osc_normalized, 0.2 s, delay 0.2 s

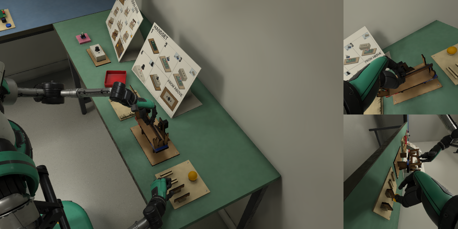R 535 -297 64, 74 10 -66, 1 99 16, 7, tips 15 31 124, 15 63 125, 7 43 74, -10 40 66, -21 39 60. L 588 -14 154, 2 -20 -98, -100 -4 -1, 0, tips 15 -40 124, 24 -54 126, 6 -55 125, -10 -42 56, -22 -42 51. Base. Camera 183 -857 1266, 35 56 -75, 87 -49 4

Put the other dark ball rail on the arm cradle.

[0.000, 0.000, 0.000, 0.000, 0.000, 0.000, 0.84, 0.000, 0.000, 0.000, 0.000, 0.000, 0.000, 0.000, 0.000, 0.000, 0.000, 0.000, 0.000, 0.000, 0.000, 0.000, -0.005, -0.004, -0.011, 0.000, 0.000, 0.000, 1.00, 0.000, 0.000, 0.000, 0.000, 0.000, 0.000, 0.000, 0.000, 0.000, 0.000, 0.000, 0.000, 0.000, 0.000, 0.000, 0.000, 0.000, 0.000]
